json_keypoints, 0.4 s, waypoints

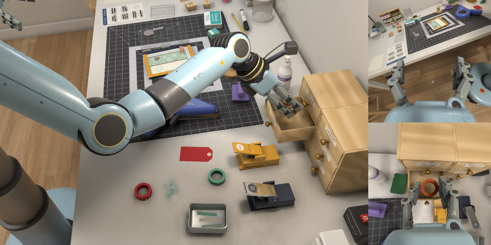R 557 -608 146, 38 -53 -76, -70 -70 14, 43. L 440 334 172, 50 -75 -43, -87 -44 -23, 104. Camera -40 -808 767, 48 46 -75, 62 -78 -8
{"right": {"points": [511.0, -544.2, 237.1, 578.6, -586.2, 141.9, 534.7, -630.4, 151.1]}, "left": {"points": [379.9, 423.8, 224.0, 386.3, 306.1, 158.0, 493.6, 361.1, 186.8]}}

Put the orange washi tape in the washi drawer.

{"right": {"points": [514.6, -547.7, 199.9, 580.0, -591.9, 105.2, 540.5, -631.6, 113.4]}, "left": {"points": [379.9, 423.8, 224.0, 386.2, 306.1, 158.0, 493.6, 361.1, 186.8]}}
